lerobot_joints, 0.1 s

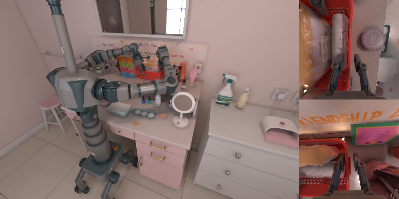R joints 90 57 -61 93 -101 94 32, 591 -358 1014, 36 6 -93, 1 -100 -6, 24. L joints 104 -9 -77 67 -92 86 -14, 507 -210 1026, 15 -28 -95, -99 -2 -15, 29. Torso joints 276. Base. Camera -467 -706 1507, 74 34 -58, 40 -92 -3
{"right_j1.pos": 89.8, "right_j2.pos": 57.4, "right_j3.pos": -61.2, "right_j4.pos": 93.3, "right_j5.pos": -101.4, "right_j6.pos": 93.8, "right_j7.pos": 32.4, "right_grip.pos": 25, "left_j1.pos": 104.0, "left_j2.pos": -9.2, "left_j3.pos": -76.5, "left_j4.pos": 66.6, "left_j5.pos": -92.1, "left_j6.pos": 85.9, "left_j7.pos": -13.7, "left_grip.pos": 31, "t1.pos": 276.0, "forward.pos": 0.0, "left.pos": 0.0, "turn_left.pos": 0.0}

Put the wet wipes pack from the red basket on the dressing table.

{"right_j1.pos": 89.3, "right_j2.pos": 57.5, "right_j3.pos": -61.3, "right_j4.pos": 93.6, "right_j5.pos": -101.7, "right_j6.pos": 93.1, "right_j7.pos": 32.6, "right_grip.pos": 0, "left_j1.pos": 103.8, "left_j2.pos": -9.3, "left_j3.pos": -76.7, "left_j4.pos": 66.5, "left_j5.pos": -92.3, "left_j6.pos": 85.7, "left_j7.pos": -13.7, "left_grip.pos": 8, "t1.pos": 276.0, "forward.pos": -0.1, "left.pos": 0.0, "turn_left.pos": 0.0}
